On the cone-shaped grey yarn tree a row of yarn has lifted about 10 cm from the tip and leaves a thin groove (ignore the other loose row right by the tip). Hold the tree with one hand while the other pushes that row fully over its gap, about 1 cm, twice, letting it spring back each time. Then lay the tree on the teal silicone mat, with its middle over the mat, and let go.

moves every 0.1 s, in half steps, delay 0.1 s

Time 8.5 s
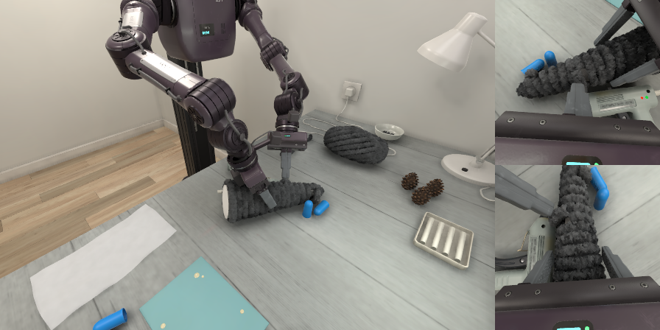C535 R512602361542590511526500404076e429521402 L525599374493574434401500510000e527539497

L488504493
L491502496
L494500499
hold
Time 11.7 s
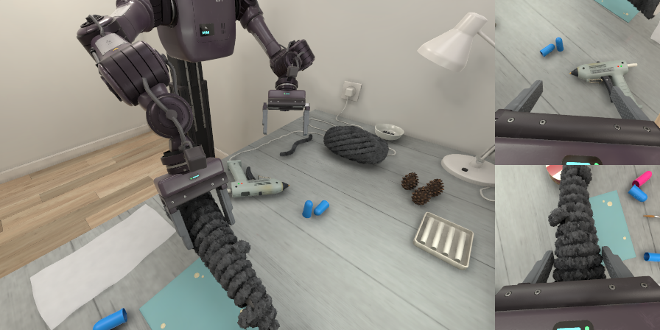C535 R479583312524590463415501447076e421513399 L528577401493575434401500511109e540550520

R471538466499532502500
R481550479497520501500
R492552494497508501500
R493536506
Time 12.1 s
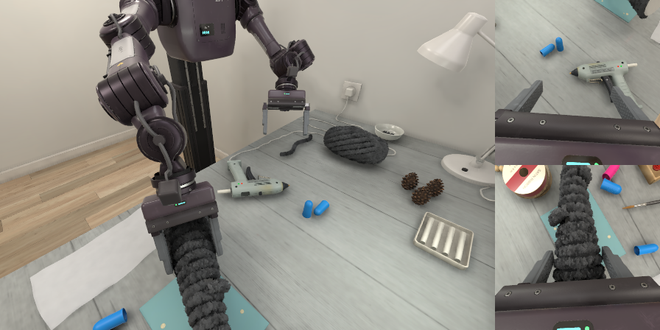C535 R475592305516590459407500465076e436514402 L528578401493575434401500511109e540550520

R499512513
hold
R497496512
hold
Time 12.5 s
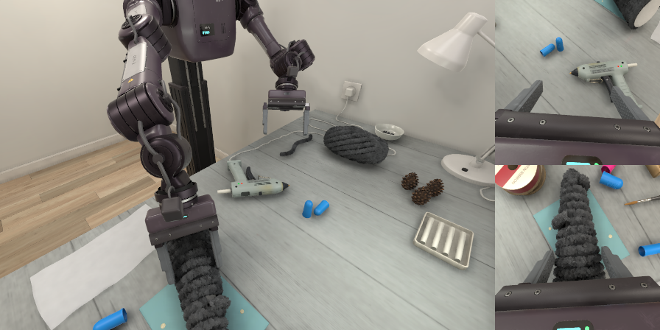C535 R474596304515590459406500465075e439514402 L528577401493575434401500511109e540550520

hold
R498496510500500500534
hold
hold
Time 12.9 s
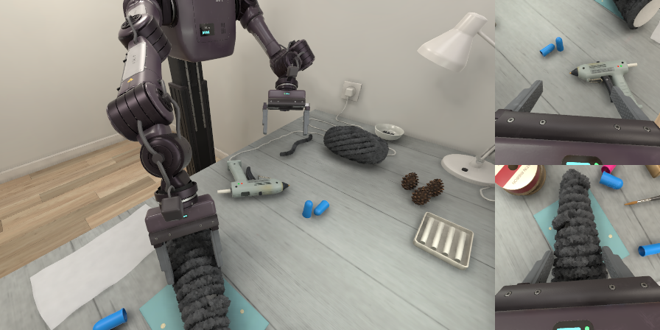C535 R474596305515590459406500465077e439514402 L528578401493575434401500511109e540550520

hold
hold
hold
hold
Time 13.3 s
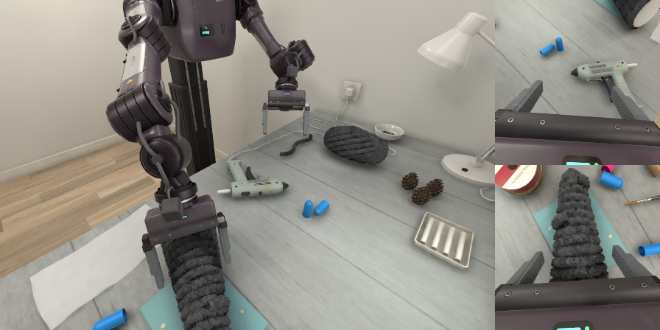C535 R474596304515590459406500465110e439514403 L528577401493575434401500511109e540550520

R497502512
R497516516500502500466e490518502
R500518511498502499500e490520502
R500514504e500514504
R496510509500500500500e507508505
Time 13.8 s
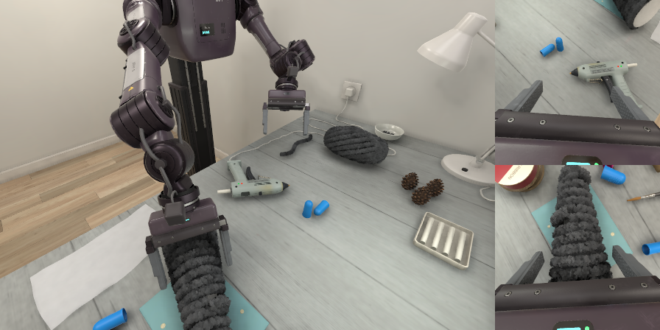C535 R475600305515589458406500466103e438517403 L528577401493575434401500511109e539550520

R497504512e506504502
Re504504502
hold
R496502509502500501500
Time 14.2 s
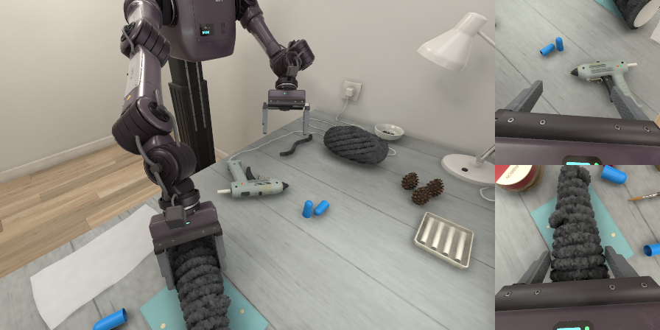C535 R475600305515590458406500466084e438517403 L528577401493575434401500511109e540550520

hold
hold
R495484511500502500500e475514498
R492472514
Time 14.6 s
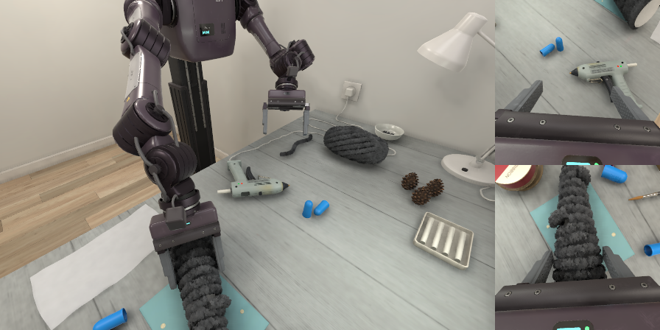C535 R475600305515590459406500466078e436518403 L528577401493575434401500511109e539550520

R495476513
R497486512
hold
R499494508
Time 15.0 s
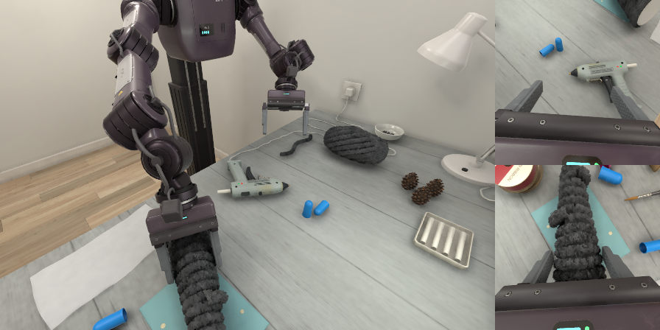C535 R474597306515590459406500467077e430520402 L528577401493575434401500511109e540550520

hold
hold
R499502508
R499512508
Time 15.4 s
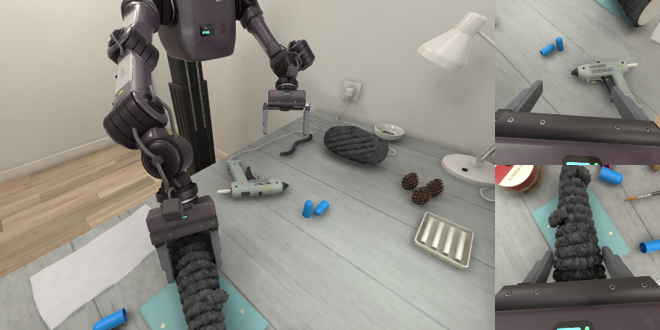C535 R474597306515590459406500467077e430520402 L528578401493575434401500511109e540550520

R499514508
R499508508
R498502510
hold
